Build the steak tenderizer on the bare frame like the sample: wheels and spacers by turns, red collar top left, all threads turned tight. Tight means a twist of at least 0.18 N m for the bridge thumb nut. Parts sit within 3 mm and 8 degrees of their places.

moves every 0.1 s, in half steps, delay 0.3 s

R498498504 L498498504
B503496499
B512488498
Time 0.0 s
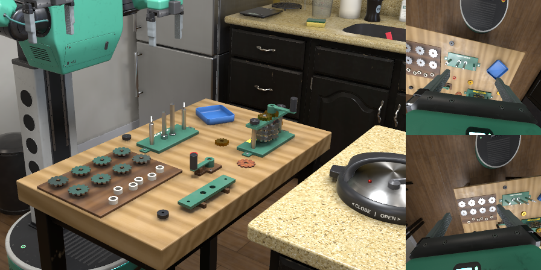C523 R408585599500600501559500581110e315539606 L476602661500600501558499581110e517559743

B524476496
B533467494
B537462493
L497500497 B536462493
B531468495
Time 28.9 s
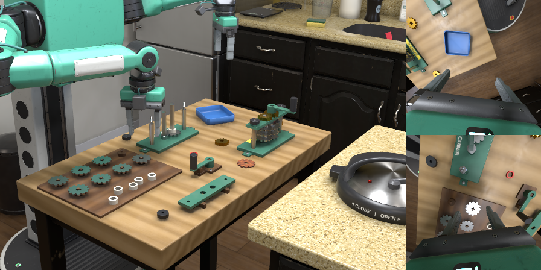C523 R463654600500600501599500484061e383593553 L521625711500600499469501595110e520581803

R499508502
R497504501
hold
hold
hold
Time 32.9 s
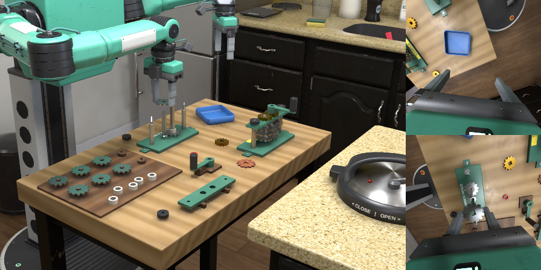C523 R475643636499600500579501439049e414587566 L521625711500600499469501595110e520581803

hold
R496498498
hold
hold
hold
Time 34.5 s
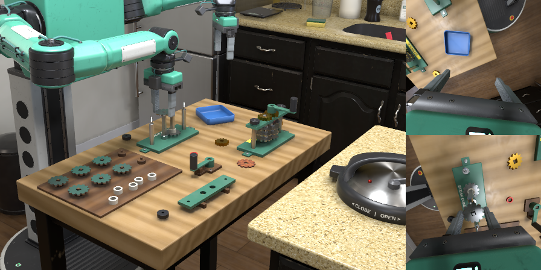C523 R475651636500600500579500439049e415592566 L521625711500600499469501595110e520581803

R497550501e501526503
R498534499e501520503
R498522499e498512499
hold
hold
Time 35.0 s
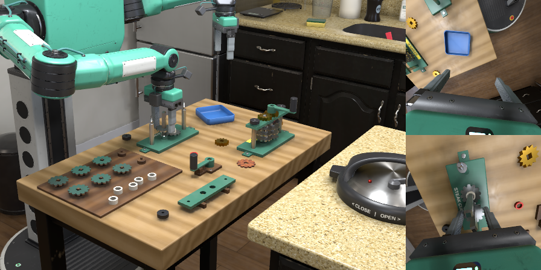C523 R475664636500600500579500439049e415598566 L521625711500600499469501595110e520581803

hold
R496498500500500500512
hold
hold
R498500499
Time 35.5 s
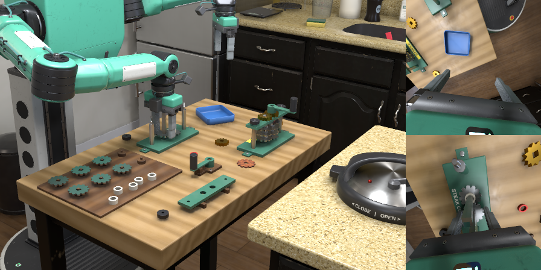C523 R475668636500600500579499439049e415600566 L521625711500600499469501595110e520581803

R498496499
R498484499
R498464499
R498438499
R496420500
R496418500
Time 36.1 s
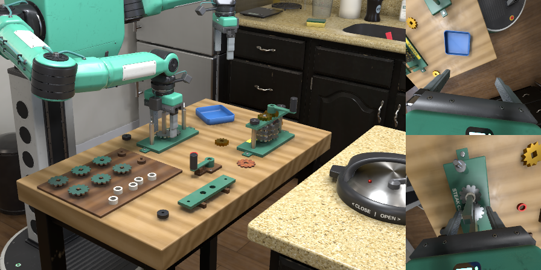C523 R475666636500600500579500439061e415599566 L521625711500600499469500595110e520581803

R495428496
R495444481
R495460461
R494474432
R491488407
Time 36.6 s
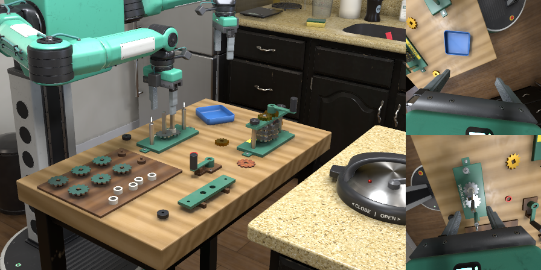C523 R475647636501600500579499439061e414590565 L521625711500600499469501595110e520581803

R488498395
R489506393500500500470
R490512396e438506476
R492518397e445504481
R492522397
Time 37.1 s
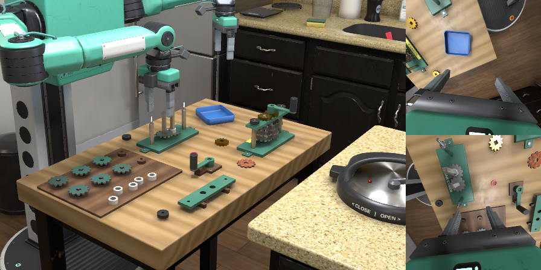C523 R473643614500600500579500439061e401588558 L521625711500600499469501595110e520581803

R491528398498498499500
R490536400
R491542407
R493544430
R496542453
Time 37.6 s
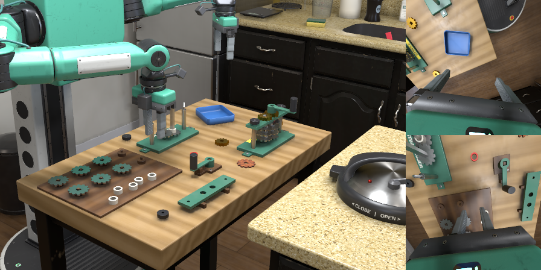C523 R471649587500600500580500440031e386590553 L521625711500600499469501595110e520581803

R496534479
R499522493
R500512500500500500500
R499506502
hold
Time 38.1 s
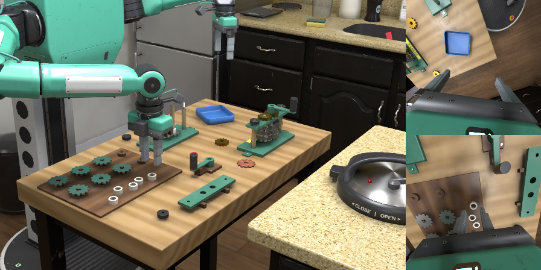C523 R470660573500600500580500440031e380595552 L521625711500600499469500595110e520581803

R497500501
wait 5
R499498502
hold
hold
hold
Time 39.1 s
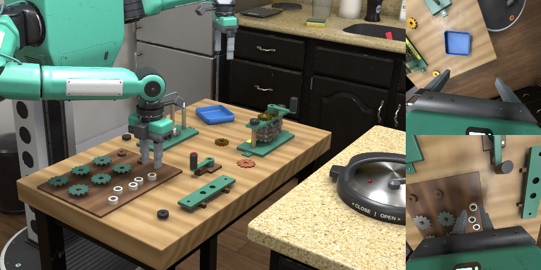C523 R470661573500600500580500440031e380596552 L521625711500600499469500595110e520581803

R497510501
R499522502
R500532500
R498532499
R497526501
R497516501
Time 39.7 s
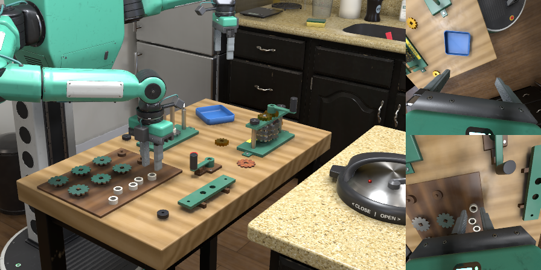C523 R471664574500600500580500440031e380597552 L521625711500600499469500595110e520581803

hold
R497502501
R497500501500500500485
hold
R498498499
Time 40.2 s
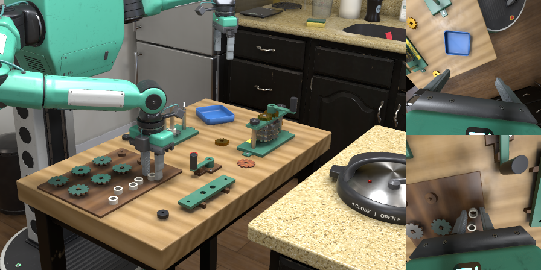C523 R471670573500600500580500440031e381600552 L521625711500600499469500595110e520581803

hold
R498498499500500500492
R499498502
hold
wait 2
R497482501
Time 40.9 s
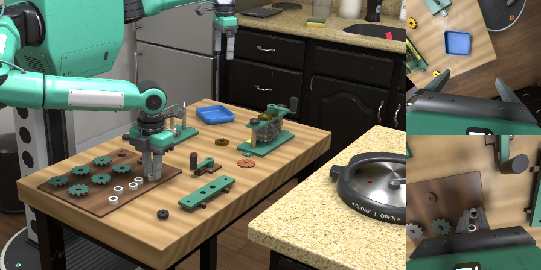C523 R471670573500600500580500440021e381600553 L521625711500600499469500595110e520581803

R498466504
R498448521e504476500
R499440543e511470500
R502436568
R505438587
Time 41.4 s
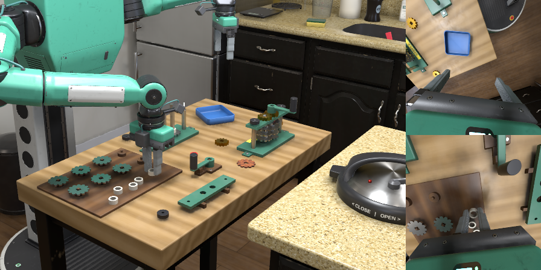C523 R471666574500600500580500440021e381599552 L521625711500600499469500595110e520581803

R506440594
R504448597
R505452602
R505458602
R505462602e562476524
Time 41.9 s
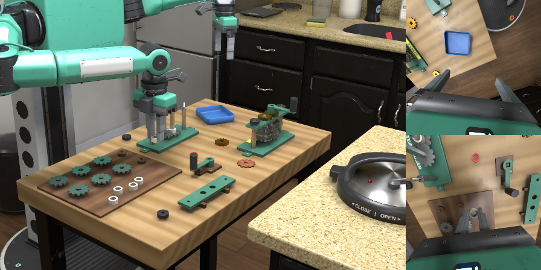C523 R472650594500600500580500440021e387591554 L521625711500600499469500595110e520581803

R505466602
R504474604
R504484599
R503500580
R501514555
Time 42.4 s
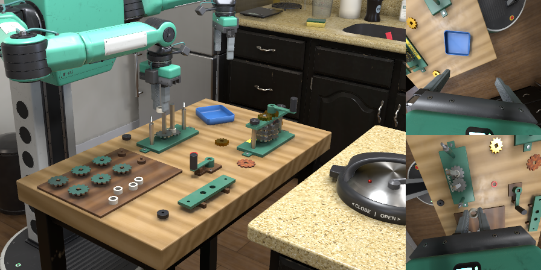C523 R474640621500600500580500440021e402585559 L521625711500600499469500595110e520581803

R499520528
R499520508
R498514499
R496508498
hold
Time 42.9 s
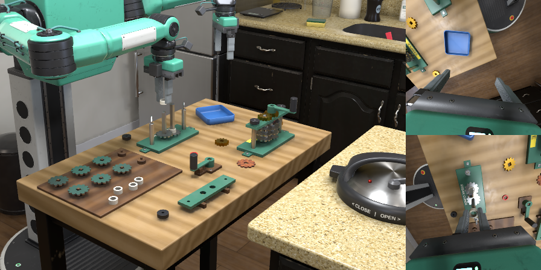C523 R475642637500600500580500440021e415586566 L521625711500600499469500595110e520581803

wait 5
R496500498
hold
hold
hold
R497506501
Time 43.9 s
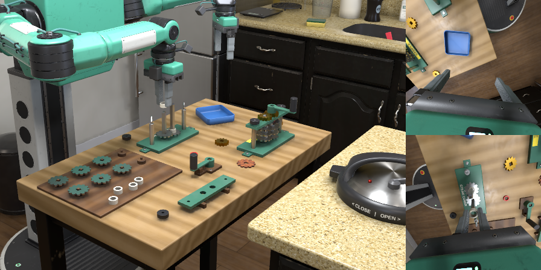C523 R475644636500600500580500440021e415587566 L521625711500600499469501595110e520581803

R498514504
R498518504
R499516502
R498516499
R498520499
R496536498
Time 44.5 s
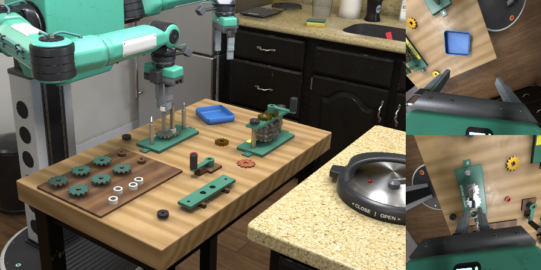C523 R475647637500600500580500440021e415589566 L521625711500600499469501595110e520581803

R498552499
R497558501500500500504
R497554501
R498542499
R498526499
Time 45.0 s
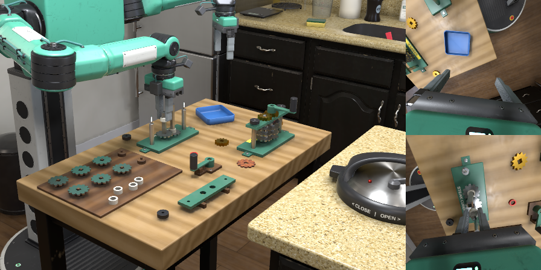C523 R475656637500600500580500440021e415593566 L521625711500600499469501595110e520581803

R498510499
hold
hold
R497498501501500498510
hold
